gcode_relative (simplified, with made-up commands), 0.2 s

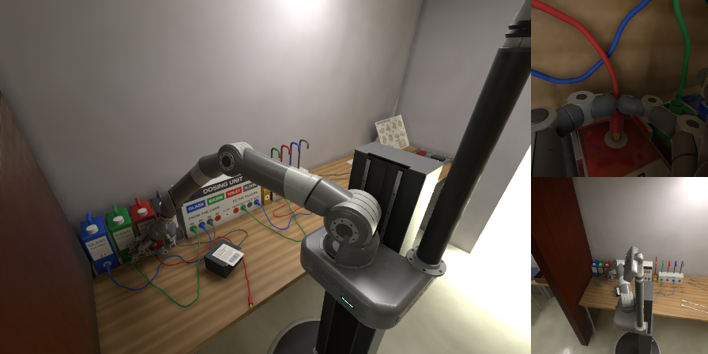R 481 -644 39, 43 -6 -90, 90 0 43, 0, tips 0 -15 159, 30 94 176, 0 8 161, -30 94 176. Base. Camera 529 266 841, -51 -71 -48, -81 59 -1

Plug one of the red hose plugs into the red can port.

G91 G1 X-0.3 Y-0.4 Z1.0 A-0.2 B0.0 C0.3 S0.0
M100 (thumb) 0.0 5.6 -4.5
M100 (middle) 0.0 -8.5 -8.5
